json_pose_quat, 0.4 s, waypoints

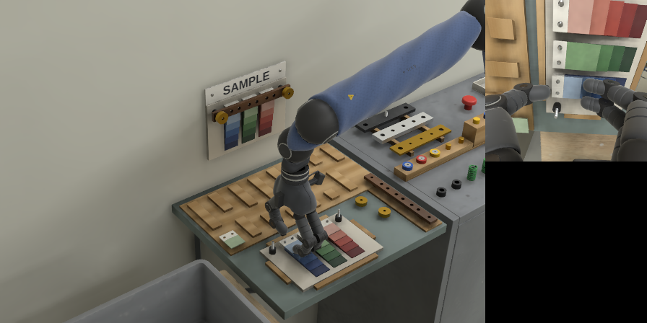R 636 22 30, 0 0 -100, -99 10 0, 47, tips 0 -35 158, 15 35 160, -15 34 160. Base. Camera -318 1038 1225, 61 -55 -57, -67 -74 0
{"arm": {"position": [0.636, 0.022, 0.030], "rotation": [0.002, 0.669, -0.743, -0.001], "gripper": 0.047, "thumb": [0.000, -0.035, 0.158], "index": [0.015, 0.035, 0.160], "middle": [-0.015, 0.034, 0.160]}, "base": [0.000, 0.000, 0.000]}

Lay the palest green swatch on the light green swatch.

{"arm": {"position": [0.679, 0.056, 0.058]}}
